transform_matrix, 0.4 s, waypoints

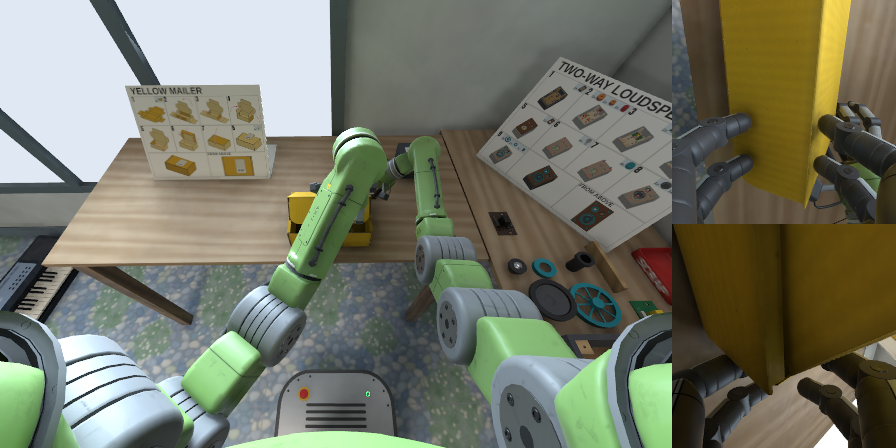R 688 -63 45, 16 66 -73, -1 74 67, 20, tips 18 -18 146, 18 18 146, -18 18 147, -18 -18 147. L 529 -35 168, 38 1 -93, 93 2 38, 50, tips 19 33 146, 18 -33 147, -18 -33 146, -18 33 146. Base. Head 0 55. Camera 105 -1 689, 57 0 -82, 0 -100 0
right matrix: -0.987 -0.012 0.157 0.688 0.096 0.744 0.661 -0.063 -0.125 0.668 -0.734 0.045; gripper: 0.020; thumb: 0.018 -0.018 0.146; index: 0.018 0.018 0.146; middle: -0.018 0.018 0.147; ring: -0.018 -0.018 0.147
left matrix: -0.019 0.926 0.376 0.529 1.000 0.017 0.007 -0.035 0.000 0.376 -0.927 0.168; gripper: 0.050; thumb: 0.019 0.033 0.146; index: 0.018 -0.033 0.147; middle: -0.018 -0.033 0.146; ring: -0.018 0.033 0.146
base: 0.000 0.000 0.000
head: 0.002 0.961

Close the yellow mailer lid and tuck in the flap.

right matrix: -0.988 -0.012 0.157 0.688 0.096 0.744 0.661 -0.063 -0.125 0.668 -0.734 0.045; ring: -0.018 -0.019 0.146
left matrix: -0.018 0.907 0.420 0.539 1.000 0.016 0.009 -0.035 0.001 0.420 -0.908 0.135; gripper: 0.051; thumb: 0.019 0.034 0.147; middle: -0.018 -0.033 0.147; ring: -0.018 0.033 0.147
